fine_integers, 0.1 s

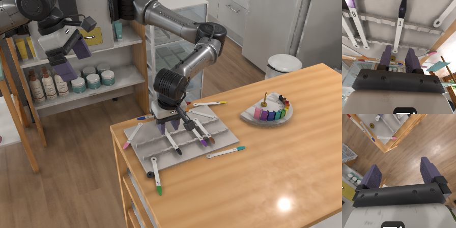R 526 -26 335, 13 31 -94, 88 -47 -3, 94. L 556 208 78, -12 -1 -99, 8 -100 0, 36. Base. Camera 1290 -50 768, -72 27 -64, 35 94 0
52644,-2596,33546,-25019,-14917,-4085,9400,55600,20829,7830,31286,1289,-1894,3565,0,0,0

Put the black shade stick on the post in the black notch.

52639,-2589,33546,-25019,-14918,-4085,9400,55452,21000,7330,31267,1308,-1890,2391,2,10,2
